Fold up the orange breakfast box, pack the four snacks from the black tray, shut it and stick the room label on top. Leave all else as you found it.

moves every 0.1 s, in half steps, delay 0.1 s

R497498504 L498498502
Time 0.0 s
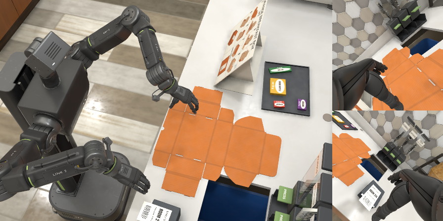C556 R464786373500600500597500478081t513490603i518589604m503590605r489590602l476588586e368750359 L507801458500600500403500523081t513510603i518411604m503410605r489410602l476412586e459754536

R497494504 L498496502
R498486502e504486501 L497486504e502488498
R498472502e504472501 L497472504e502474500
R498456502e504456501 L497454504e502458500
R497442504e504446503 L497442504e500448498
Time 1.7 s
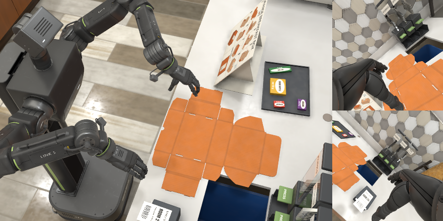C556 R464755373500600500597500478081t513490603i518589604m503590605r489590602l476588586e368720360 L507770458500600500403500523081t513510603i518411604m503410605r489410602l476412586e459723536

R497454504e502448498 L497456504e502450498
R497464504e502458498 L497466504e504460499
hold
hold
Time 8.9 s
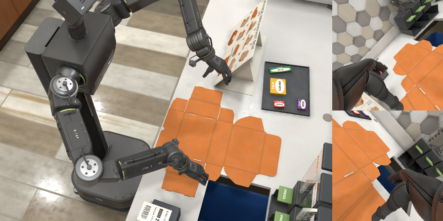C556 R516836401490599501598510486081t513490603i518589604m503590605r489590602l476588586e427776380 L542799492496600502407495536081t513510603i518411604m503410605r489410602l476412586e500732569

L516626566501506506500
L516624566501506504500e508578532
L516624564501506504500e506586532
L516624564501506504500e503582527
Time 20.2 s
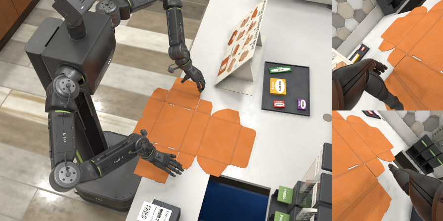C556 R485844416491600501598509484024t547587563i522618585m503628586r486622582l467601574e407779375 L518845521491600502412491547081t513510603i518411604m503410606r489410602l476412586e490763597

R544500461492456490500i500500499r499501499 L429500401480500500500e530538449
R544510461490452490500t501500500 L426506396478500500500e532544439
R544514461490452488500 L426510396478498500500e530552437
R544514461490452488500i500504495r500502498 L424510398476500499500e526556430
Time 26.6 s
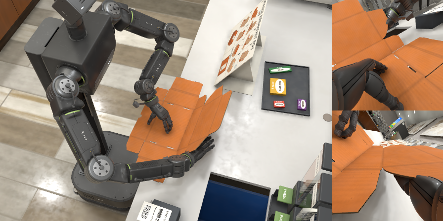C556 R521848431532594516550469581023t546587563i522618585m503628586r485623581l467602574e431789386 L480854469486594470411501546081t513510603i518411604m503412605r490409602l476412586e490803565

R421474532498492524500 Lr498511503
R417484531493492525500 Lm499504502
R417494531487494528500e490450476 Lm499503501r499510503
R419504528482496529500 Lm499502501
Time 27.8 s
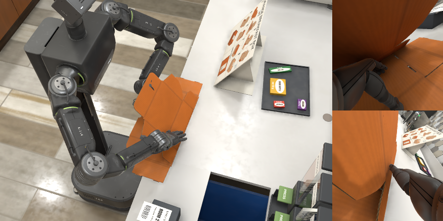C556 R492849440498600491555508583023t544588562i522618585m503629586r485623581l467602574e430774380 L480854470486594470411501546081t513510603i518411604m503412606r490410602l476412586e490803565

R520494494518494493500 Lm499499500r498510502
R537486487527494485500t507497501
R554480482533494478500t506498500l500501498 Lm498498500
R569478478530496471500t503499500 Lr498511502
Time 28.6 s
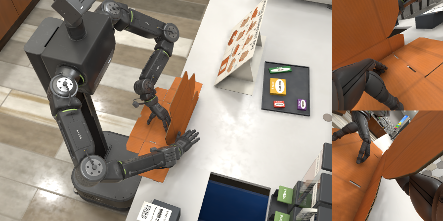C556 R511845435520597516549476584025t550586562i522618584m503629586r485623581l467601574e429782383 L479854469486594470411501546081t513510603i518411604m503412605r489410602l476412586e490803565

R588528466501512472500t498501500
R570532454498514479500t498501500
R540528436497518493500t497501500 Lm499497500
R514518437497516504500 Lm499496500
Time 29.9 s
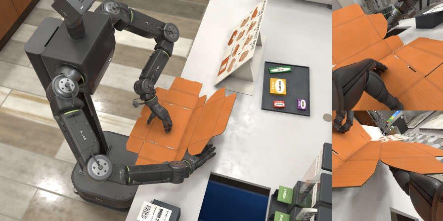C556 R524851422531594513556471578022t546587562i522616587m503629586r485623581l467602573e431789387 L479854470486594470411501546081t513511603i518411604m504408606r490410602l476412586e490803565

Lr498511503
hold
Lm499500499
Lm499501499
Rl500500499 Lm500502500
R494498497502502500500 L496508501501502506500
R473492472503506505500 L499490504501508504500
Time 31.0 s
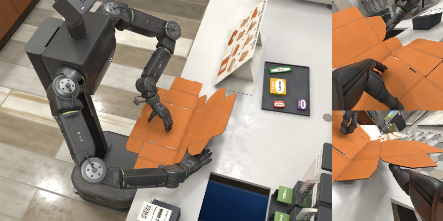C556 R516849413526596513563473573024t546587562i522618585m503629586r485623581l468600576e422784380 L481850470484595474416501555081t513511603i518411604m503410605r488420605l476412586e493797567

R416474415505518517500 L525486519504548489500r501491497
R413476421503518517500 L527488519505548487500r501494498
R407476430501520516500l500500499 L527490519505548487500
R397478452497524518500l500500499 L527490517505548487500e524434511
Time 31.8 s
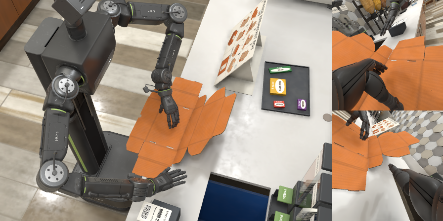C556 R486842394512599508582485556024t546587562i522618584m503629586r485623581l467603572e397769373 L489846476487598486454506589081t513511603i518411604m503410605r489410602l476412586e500779572

L502500502500502500500
hold
hold
Ri501500500
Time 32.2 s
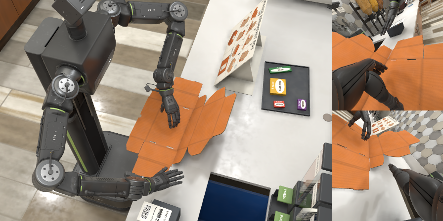C556 R486842394512599508582486555024t546587562i522618584m503629586r485623581l467603571e396769373 L490846476487598487455506589081t513511603i518411604m503410605r489410602l476412586e500779572

hold
hold
R497498504i500500499 L497500504
hold
L497500504
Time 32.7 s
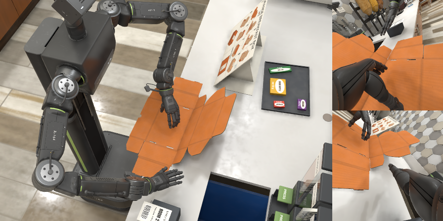C556 R485842394512599508582486555023t546587562i522617586m503629586r485623581l467603571e396769373 L489846476487598487455506589081t513511603i518411604m503410605r489410602l476412586e500779572

Ri500504495
hold
hold
B496500500
B483501500
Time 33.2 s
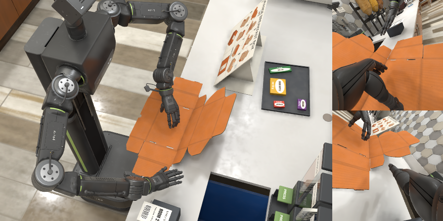C556 R485842394512599508582486555023t546587562i522618585m503629586r485623581l467603571e396769373 L489846476487598487455506589081t513511603i518411604m503410605r489410602l476412586e500779572

R495498503500500500500 B467501500
B456502500
B455502499
R495496503 B462502499
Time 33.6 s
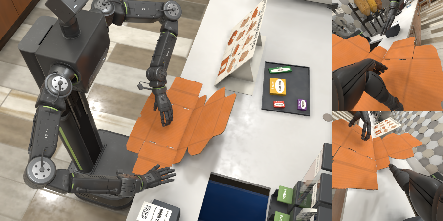C556 R471842399511599508582486555024t546587562i522618585m503629586r485623581l467603571e379768378 L475846481487598487455506589081t513511603i518411604m503410605r489410602l476412586e484779578

B477501500
hold
hold
hold
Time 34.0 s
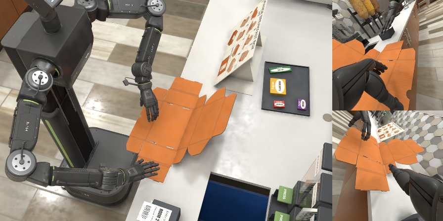C556 R463842402512599508582486555024t546587562i522618585m503629586r485623581l467603571e375769380 L467846484487598487455506589081t513511603i518411604m503410605r489410602l476412586e479779580

hold
hold
hold
hold
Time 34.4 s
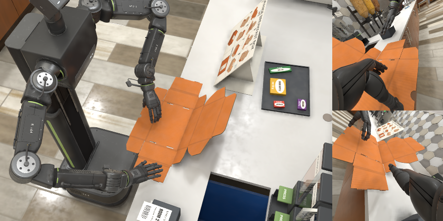C556 R464842402511599508582486555024t546587562i522618584m503629586r485623581l467603571e375769380 L468846484487598487455506589081t513511603i518411604m503410605r489410602l476412586e479779580

hold
hold
hold
hold
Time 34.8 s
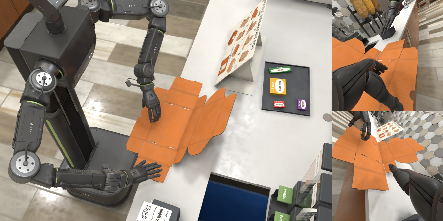C556 R464842402511599508582486555024t546587562i522618584m503629586r485623581l467603571e375769380 L468847483487598487455506589081t513511603i518411604m503410605r489410602l476412586e479779580

R461502523495504507500 L522502502501516496500
R427510541491510515500i500502497 L551506501503530493500
R400514556488514518500 L573506500504542489500
R391514561488516520500 L578506498505546487500
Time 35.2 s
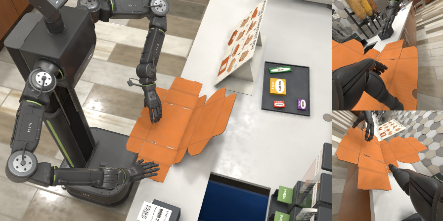C556 R459843404508600505584490554024t546587562i522618584m503629586r485623581l467603571e372767380 L471847484488599488462506592081t513511603i518411604m503410605r489410602l476412586e480776578

R388514564488516520500 L580504499505546487500
R390514565490514521500 L582504499503544486500
R409514564493512515500 L580500499501538486500e510384370
R427516562496508509500 L571498501503532486500e501430407
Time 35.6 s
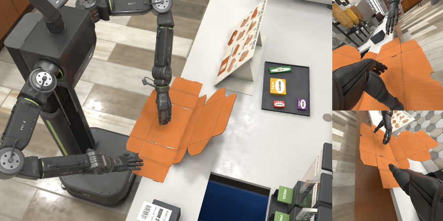C556 R439846415496600497589505545024t546587562i522618584m503629586r485623581l467603571e361762381 L485849483492599494491506599081t513511603i518411604m503410605r489410602l476412586e486753559

R442518560497504506500 L556500504504530489500e498472447
R444522571498502502500 L548514507508530491500e499504463
R443528589500502498500 L548528507505528493500e500526467
R440534603503500496500 L536538505505522495500e501540472
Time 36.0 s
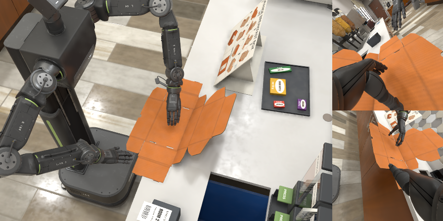C556 R430849424492600496590509543024t546587562i522618584m503629586r485623581l467603571e360762381 L495849483498600495507505600081t513511603i518411604m503410605r489410602l476412586e486750553

R439536609503500494500 L520542502
R442538611503500493500 L506534501
R448540612506500489500 L500520502
R471550609509498483500
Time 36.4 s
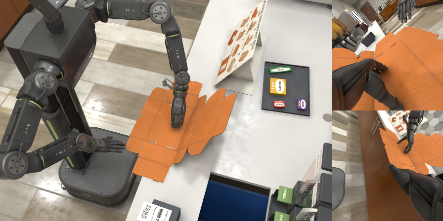C556 R419856443495600497590506542024t546587562i522618584m503629586r485623581l467603571e365772382 L499855483499600497517503599081t513511603i518411604m503410605r489410602l476412586e486756550

R499560604513496476500
R522570598516494470500e542612536 L500512502m501501501
R537574593518492467500
R552566589519490465500i501500500
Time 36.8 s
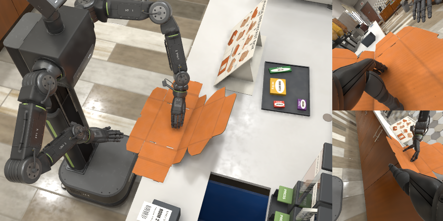C556 R419866460509600504589490544024t547587562i522618584m503629586r485623581l467603571e372790387 L499855483500600497517503599081t513512603i518411604m504410604r489410602l476412586e486756550

R568556584519488463500i501500500 Lt500498501
R582542581521484465500i500500499 Lm500501502
R594530575521482465500e537572554
R601522570520482467500i500500499e540566556 Lt499498500
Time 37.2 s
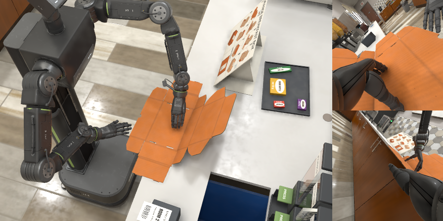C556 R431875474528595517582468548023t547587562i522617586m503629586r485623581l467603571e377805396 L500855483500600497517503599081t513511603i518411604m504410605r489410602l476412586e486756550

R601518568520482467500i500504495e539562560 Lt499498500
R580514552515486476500e529548550 Lm499501501
R547508529
Lt499497500
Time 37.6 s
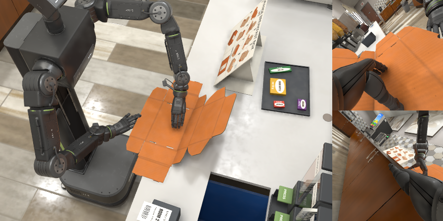C556 R446878485540587530570450551023t546587562i522618585m503629586r485623581l467603571e382813405 L500855483500600496517504599081t513511603i518411604m504410605r489410602l476412586e486756550

Lt499496501m499502502
R502500498
Lt500494502
L498514502502500500500t500493502
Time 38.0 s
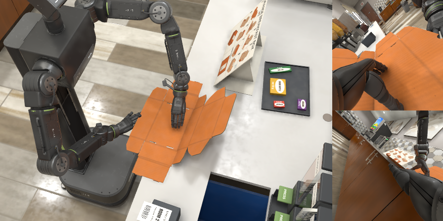C556 R447878486541586530569449551024t547587562i522618584m503629586r485623581l467603571e382814405 L499855483500600496517504598081t513511603i518411604m503409605r489410602l476412586e486756550

Lm499503501
R500488498502498502500
R501462494508492514500 Lt499495501
R503440493512488525500
R504426489514484531500i500499500m500500501 Lt499496500
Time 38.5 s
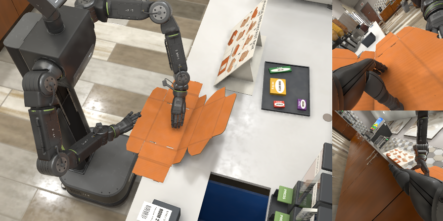C556 R447875485537587533570451551024t546587562i522618584m504628586r485622581l467603571e384810402 L499855483500600496517504598081t513511603i518411604m503409605r489410602l476412586e486756550

R508422489516482536500r500500499
R512424488517482540500m501500500r500501499 Lm500504501
R518424489513488541500i501504495m500500499 Lt499496501
R525424486501496539500m500500499r500501498l499502498 Lm501505501
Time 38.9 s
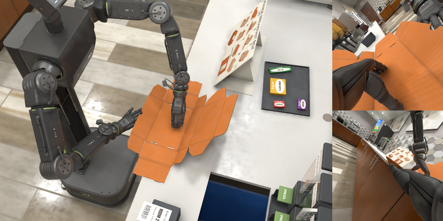C556 R448864484516589543574460554022t546587562i522616587m504628586r485622582l467602573e396797393 L500855483500600497517503599081t513511602i518411604m502409605r489410602l476412586e486756550

R535426486487504534500r500501499e629366486
R546432484474512528500r500500499e635358505
R554446482465516522500l499503496e629366526
R559460481458520519500r499500499l498504496e617378540 Lm502505502
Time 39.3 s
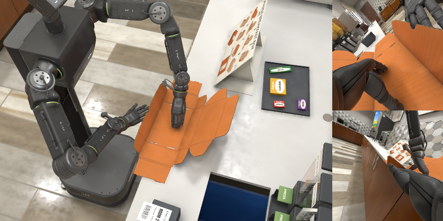C556 R453852482500592538582478553024t546587562i522618585m504629585r486621583l469599576e416777393 L500855483500600497517503599081t513511602i518411604m502409605r489410602l476412586e486756550

R557476478453520513500l496505494e597406549 Lm502506502
R553488477451518511500r498502498l496505494e579434554
R542494481458514508500l495506492e557462545 Lm503507502
R527498489473510505500l497503495
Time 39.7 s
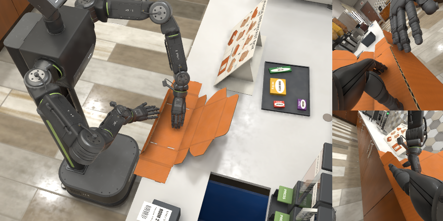C556 R460849479495598518588495548024t547587562i522618585m504629585r488620583l467603573e427766398 L500855483500600497517503599081t513510603i518411604m502409605r489410602l476412586e486756549

Rr496501499l500500499
R507500497494502501500r495501499 Lm503508502
R498500502504498499500l501499501
R484500507519494497500r494501499l501500500 Lm503509502
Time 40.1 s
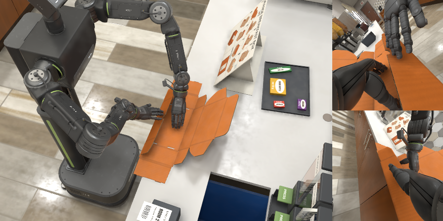C556 R463848477494600507589503545024t547587562i522618585m504629585r488622582l466602573e431764401 L500855483500600497516503599081t513510603i518411604m503409605r489410602l476412586e486756550

R471502513532490494500r494501499l501500500
R461506515540486491500l501500500
R450514515543484490500r497501499l500502497
R444526516541482487500r498500500 Lm503510502
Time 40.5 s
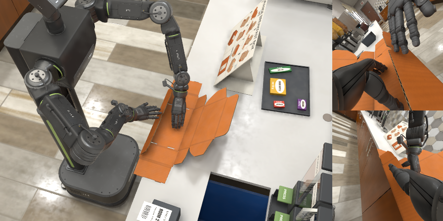C556 R459849480497597523586491550024t547587562i522618584m504629585r483623580l467600575e420772394 L500855483500600497516503599081t513510603i518411604m503409605r489410602l476412586e486756550

R436532516533482488500r499499501 Lt498495501
R427532521522488490500i500502497r500499500l499502497
R431524520513494494500
R454514516i499500500r502500500 Lm503511502
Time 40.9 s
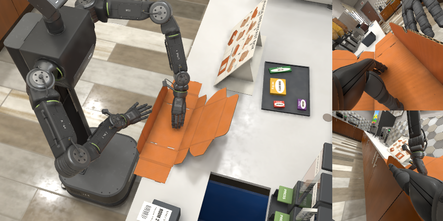C556 R448853483500592540581477554024t546587562i522618584m504629585r482622581l467601574e406785391 L500855483500600497516503599081t513510603i518411604m503409605r489410602l476412586e486756550

R478506508r503500501
hold
Ri501500499 Lt498495501
Ri501500499
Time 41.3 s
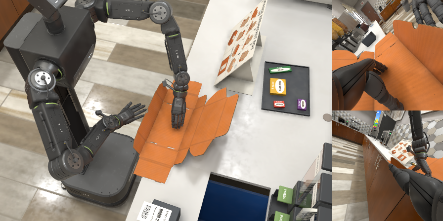C556 R444854484500591541580475554023t546587562i521617586m504629585r485622582l467601574e404787391 L500855483500600497516503599081t513510603i518411604m503409605r489410602l476412586e486756550

Lt497495501m503511502
hold
Ri500505494
R502502500 Lm502512502
hold
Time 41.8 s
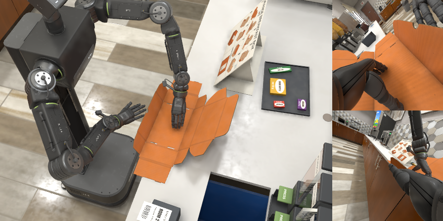C556 R444854484500591541580475554023t546587562i522617586m504629585r485622582l467602574e404787391 L500855483500600497516503599081t513511603i518411604m503410605r489410602l476412586e486756550

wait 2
Lt497495500
Rl500502497
Rt506496502i500499500m500499501 Lt497495501
Rt518477514i498491508m500492508r501497503l500502498
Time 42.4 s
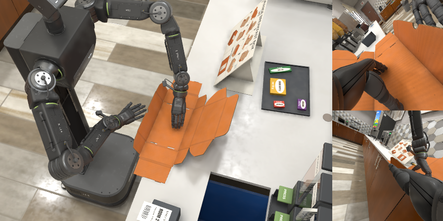C556 R444854484500591541580475554024t547587562i522618585m504629585r485622582l467602573e404787391 L500855483500600497516503599081t513511602i518411604m503410605r489410602l476412586e486756550

Rt515452530i497481515m500478516r502488510l502498502 Lt497494501m503512502
Rt490431538i497479514m500472517r503481514l505492508
Rt452424528i498482509m500473511r503479514l507490510
Rm500483505r502483509l507489509
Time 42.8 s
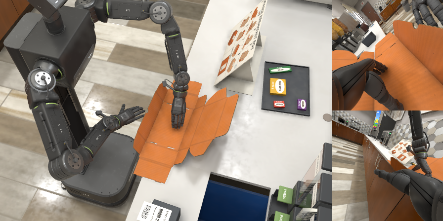C556 R444854484500591541580475554057t556531598i519597601m504604603r488607594l471598578e404787391 L500855483500600497516503599081t513511602i518411604m504410605r489410602l476412586e486756550

Rt468471500i499495502m500490501r501487506 Lm502512502
Rl502496503 Lt497495501
Rt495496498
hold
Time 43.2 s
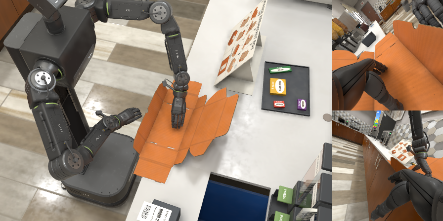C556 R444854484500591541580475554081t515490604i518589604m504590605r489591602l476589585e404787391 L500855483500600497516503599081t513511602i518411604m504411605r489410602l476412586e486756550

Rt499499500 Lm501512502
hold
R489496482490500500500e506474491 Lm501511502
R472488452476500499500
